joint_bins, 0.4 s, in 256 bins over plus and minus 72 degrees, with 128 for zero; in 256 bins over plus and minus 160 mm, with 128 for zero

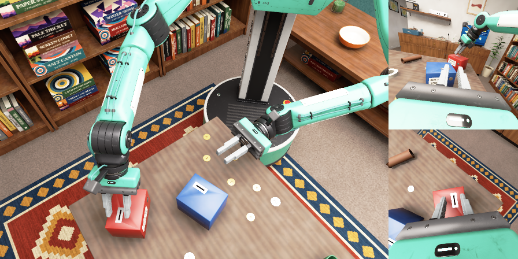R joints 75 28 -66 34 70 -58 -2, 894 -401 111, 50 4 -87, 9 -100 1, 35. L joints 65 13 -95 80 131 29 119, 707 -154 135, 70 -71 1, -71 -70 1, 22. Torso joints 629. Camera 1099 -178 822, -56 -9 -83, -15 99 0

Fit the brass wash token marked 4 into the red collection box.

135 141 124 153 129 115 141 93 140 130 125 137 148 131 118 51 128
